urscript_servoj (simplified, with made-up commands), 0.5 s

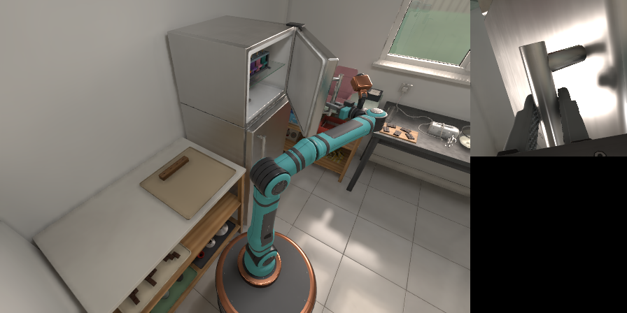R joints 98 -6 94 84 94 -88, 212 -541 1278, 99 -7 -10, 7 100 0, 22. Base. Camera -299 444 1835, 59 -45 -67, -60 -80 0
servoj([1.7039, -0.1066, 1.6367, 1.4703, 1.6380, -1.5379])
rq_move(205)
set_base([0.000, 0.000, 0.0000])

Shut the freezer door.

servoj([1.5351, -0.3295, 1.8250, 1.4504, 1.3951, -1.4744])
rq_move(216)
set_base([0.000, 0.000, 0.0001])
